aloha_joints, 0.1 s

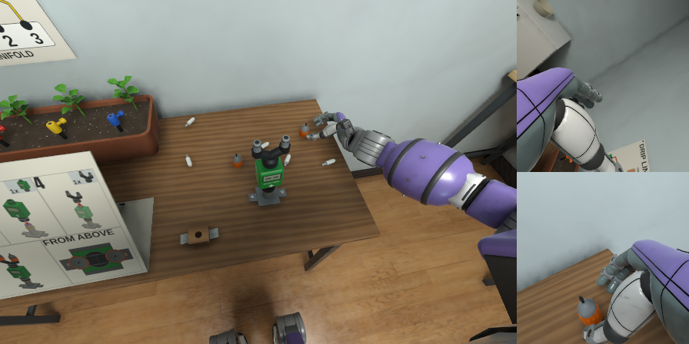R joints 44 52 -43 85 3 -20 122, 588 -293 40, 50 58 -64, 75 -66 0, 53, tips 15 12 125, 24 81 126, 6 80 125, -10 40 66. L joints 56 130 18 136 -107 99 3, 352 397 668, 95 30 -11, 32 -93 20, 96, tips 15 12 123, 21 -106 124, 4 -106 125, -13 -107 122. Torso joints 434. Base. Head -13 58. Camera 153 -15 562, 52 -12 -85, -22 -97 0
[0.970, 2.270, 0.314, 2.376, -1.861, 1.730, 0.061, 1.00, 0.015, 0.012, 0.123, 0.021, -0.106, 0.124, 0.004, -0.106, 0.125, -0.013, -0.107, 0.122, 0.766, 0.899, -0.753, 1.489, 0.045, -0.352, 2.124, 0.56, 0.015, 0.012, 0.125, 0.024, 0.081, 0.126, 0.006, 0.080, 0.125, -0.010, 0.040, 0.066, 0.434, 0.000, 0.000, 0.000, -0.226, 1.011]

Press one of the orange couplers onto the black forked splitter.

[0.973, 2.270, 0.315, 2.374, -1.860, 1.730, 0.059, 1.00, 0.015, 0.012, 0.123, 0.021, -0.106, 0.124, 0.004, -0.106, 0.125, -0.013, -0.107, 0.122, 0.802, 0.839, -0.782, 1.422, 0.003, -0.345, 2.140, 0.48, 0.015, 0.016, 0.125, 0.024, 0.076, 0.126, 0.006, 0.075, 0.125, -0.009, 0.040, 0.066, 0.433, 0.000, 0.000, 0.000, -0.225, 1.011]
